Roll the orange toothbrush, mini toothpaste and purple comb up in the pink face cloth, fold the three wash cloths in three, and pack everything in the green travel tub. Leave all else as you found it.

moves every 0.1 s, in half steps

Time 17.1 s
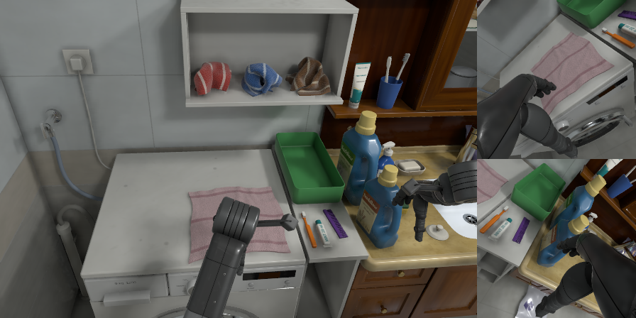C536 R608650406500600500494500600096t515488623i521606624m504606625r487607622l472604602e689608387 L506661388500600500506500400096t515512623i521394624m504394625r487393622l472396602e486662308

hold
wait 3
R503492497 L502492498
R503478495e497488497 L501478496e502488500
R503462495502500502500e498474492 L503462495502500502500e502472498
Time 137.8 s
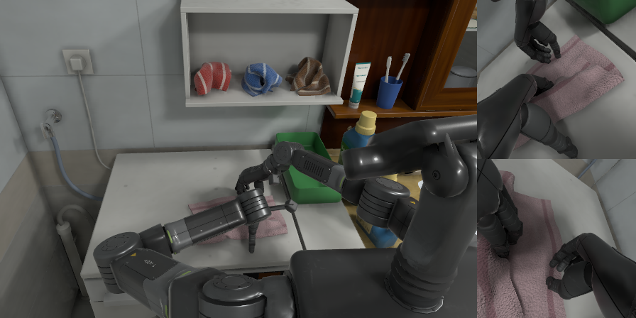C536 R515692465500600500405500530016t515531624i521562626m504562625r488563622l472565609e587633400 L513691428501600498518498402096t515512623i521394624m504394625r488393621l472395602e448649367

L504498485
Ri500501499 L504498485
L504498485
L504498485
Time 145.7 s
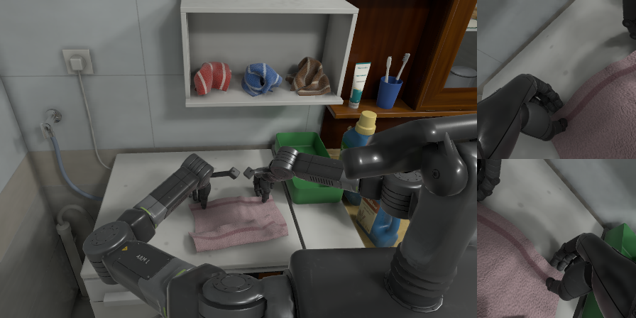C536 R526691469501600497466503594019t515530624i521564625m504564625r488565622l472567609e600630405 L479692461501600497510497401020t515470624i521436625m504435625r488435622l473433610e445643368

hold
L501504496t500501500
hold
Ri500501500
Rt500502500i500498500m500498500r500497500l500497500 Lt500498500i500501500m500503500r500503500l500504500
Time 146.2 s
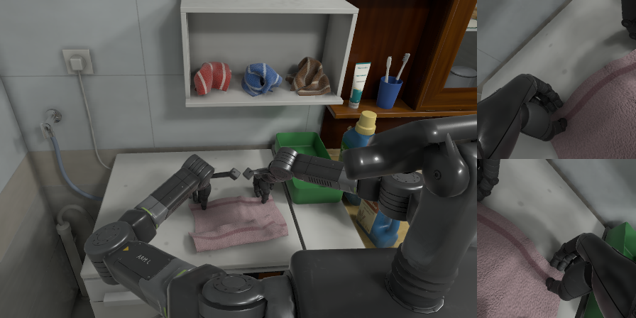C536 R526692470501600497467503594019t515529624i521563625m504564625r488565622l472567609e599630404 L479692461500600496511496401019t515470624i521436625m504435625r488435622l473433610e445643368

Rt500505500i500496500m500496500r500495500l500494500 Lt500496500i500504500m500505500r500505500l500506500
Rr500495500
Ri500495500m500496500r500495500l501494500 Lt500496500i500504500m500505500r500505500l500506500
Rt500504500i500495500m500496500r500495500l501494500 Lt500496500i500504500m500505500r500505500l500506500
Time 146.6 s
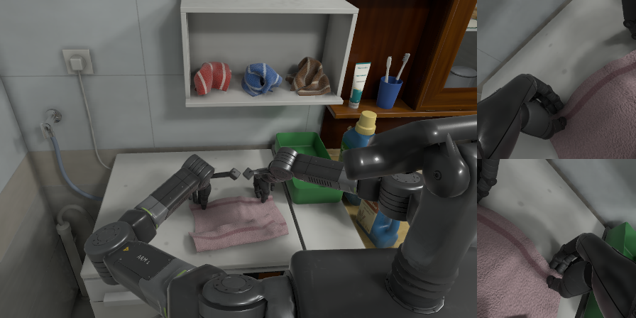C536 R526692470501600497467503594011t515533624i521559625m504559625r488559622l472560609e599630404 L479692461500600496511496401012t515467624i521440625m504441625r488441622l473440610e445643368

Rt500504500m500496500r500495500l500494500 Lt500495500i500504500m500505500r500505500l500506500
Rt500504500i500495500m500496500r500495500l500494500 L501504498500500500500t500495500i500504500m500505500r500505500l500506499
Rt500505500i500495500m500496500r500495500l500494500 Lt500494500i500504500m500505500r500505500l500506499
Rt500505500i500495500m500496500r500495500l500494500 Lt501494500i500504501m500505500r500505500l500506500
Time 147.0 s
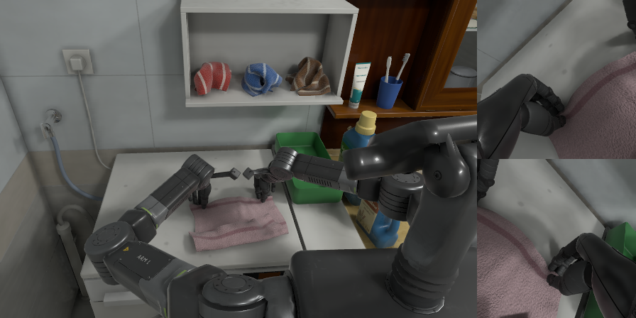C536 R525692469501600497467503594003t515536625i521554626m504555625r488553622l472553610e599630404 L479692461501600496511496401003t514464625i521445625m504446626r488447622l472448609e445643368

Rt500506499i500494499m500495500r500495500l500495500 Li500504500m500506499r500505500
Rt500508499i500493498m500495500r500495500 Lt501498499i500506499m500506499r500505500
Rt500504499m500495500 Li500507498m500506499
Ri499498500m500494500 Lt501488496m500503498
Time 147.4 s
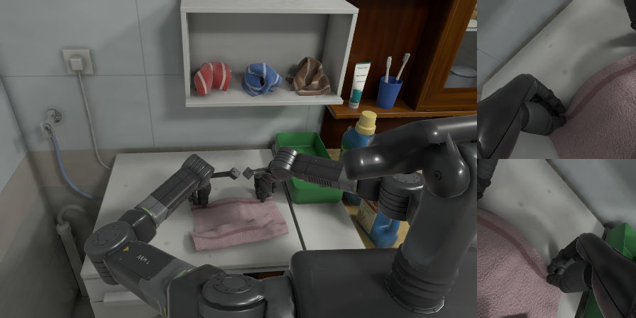C536 R525692470501600497467503594000t515536626i522551626m504551626r488548622l472549610e599630404 L479692461501600497511497401000t515465625i521449626m504451626r488452622l473451610e445643368

Rt501513496i499494498m500497498 Lt502479493i499508496m501503497
Rt502522493i498490497m501496497 Lt503472490i498511495m501505496
Rt503528489i499487494m501495496
Li499513495
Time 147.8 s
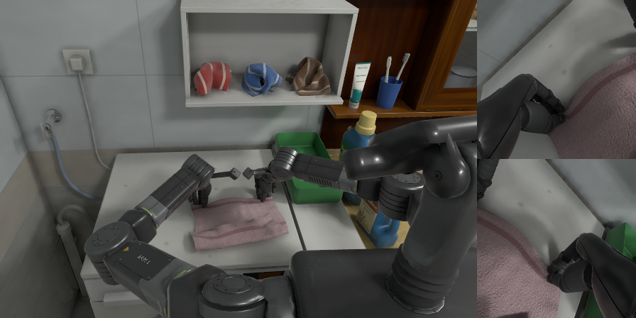C536 R525692469501600497467503594000t515537625i522549625m504551626r488547622l472549610e599630404 L480692461501600497511497401000t514461625i520447626m504449626r488453622l473451610e445643368

Rt503527489
Ri497489495m500493496
hold
hold
Rm501493497
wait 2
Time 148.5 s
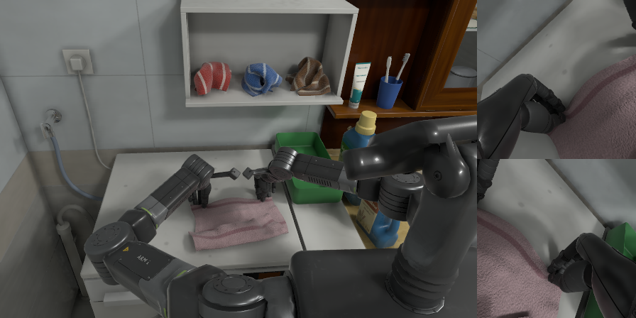C536 R525692469501600497467503594000t513539625i521550626m503550625r488547622l472549610e599630404 L479692461501600497511497401000t515461625i522447626m504449626r488453622l473451610e445643368

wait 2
R504500499 L501502496
R505496497 L501498496
R507490496 L500492494
R506482493502500501500 L502482492502500501500
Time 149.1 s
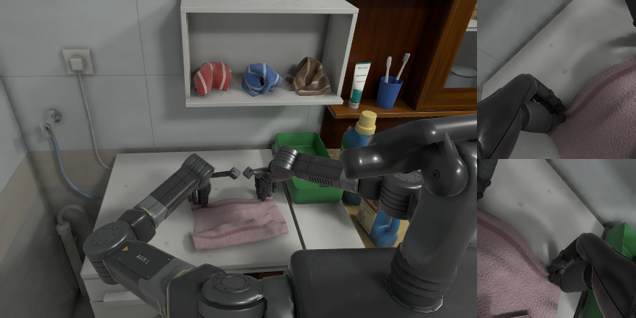C536 R526691469501600497467504594000t513539625i521550626m503550626r488547622l472549610e600630405 L479691460500600496511496401000t515461625i522447626m504449626r488453622l473451610e445643368

R504470491504500501500 L503472488504500501500
R504464486504500501500 L504464486506500502500
R506460483506500502500 L505460483506500502500
R507460479506500502500 L505460481506500502500
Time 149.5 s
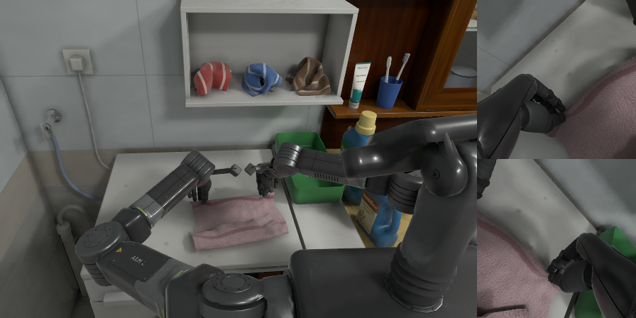C536 R526684467500600500467500594000t513539625i521550626m503550626r488547622l472549610e604627406 L480684458500600500511500401000t515461625i522447626m504449626r488453622l473451610e442641366

R508462477506500502500 L508460477506500502500
R507462475508500502500 L507460475506500502500
R508462475508500502500e524476504 L507462475508500502500
R507462473508500502500 L507462475508500502500
